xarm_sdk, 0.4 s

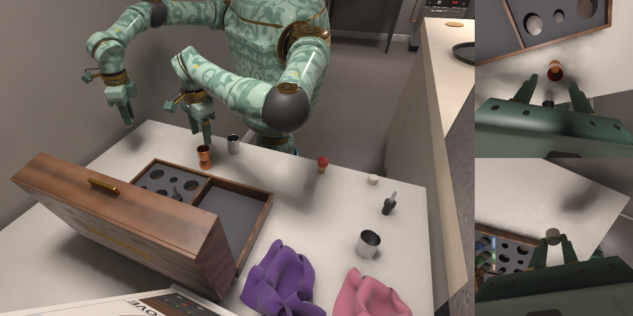R 567 16 156, 1 -1 -100, -36 -93 1, 27. L 394 183 130, 0 0 -100, 17 -99 0, 62. Base. Camera 577 824 584, -32 -70 -64, -89 46 -5
right.set_servo_cartesian([566.8, 16.1, 156.0, 179.7, -0.9, -21.0])
right.set_gripper_position(207)
left.set_servo_cartesian([393.5, 183.1, 130.1, 179.8, -0.2, 9.7])
left.set_gripper_position(478)
base.move(0.0, 0.0, 0.0)

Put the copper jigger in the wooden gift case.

right.set_servo_cartesian([566.9, 16.0, 156.1, 179.7, -0.9, -21.0])
right.set_gripper_position(172)
left.set_servo_cartesian([388.8, 177.9, 88.7, 179.8, -0.2, 9.7])
left.set_gripper_position(439)
